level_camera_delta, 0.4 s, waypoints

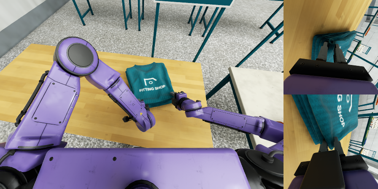R 202 602 339, -18 66 73, -15 -75 64, 24. L -23 600 285, -18 66 73, -15 -75 64, 24. Base. Head 0 60. Camera 1488, 0 87 50, 100 0 0

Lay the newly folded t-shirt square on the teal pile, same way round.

R508498470491500498500 L507498470491500498500 B500500500
